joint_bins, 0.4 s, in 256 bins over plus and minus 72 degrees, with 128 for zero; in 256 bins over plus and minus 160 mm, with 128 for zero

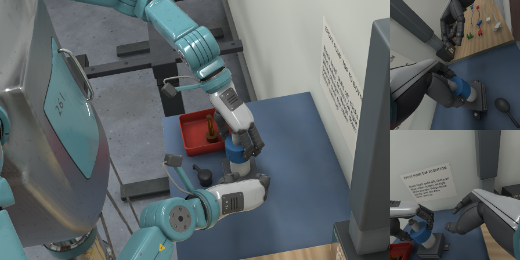R joints 14 51 -49 124 4 -36 111, 409 -106 172, 22 79 -57, 96 -27 0, 16, tips 16 25 125, 15 68 125, 6 44 74. L joints 50 29 -73 106 44 -59 18, 408 16 125, 0 1 -100, -58 82 1, 46, tips 14 -16 124, 21 -77 125, 4 -77 125. Torso joints 526. Camera 337 -719 955, -1 70 -72, 98 -12 -13

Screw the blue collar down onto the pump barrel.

128 128 128 128 128 127 128 43 128 128 128 128 128 128 128 128 128 149 122 113 97 204 129 24 80 128 127 128 128 130 127 128 129 128 127
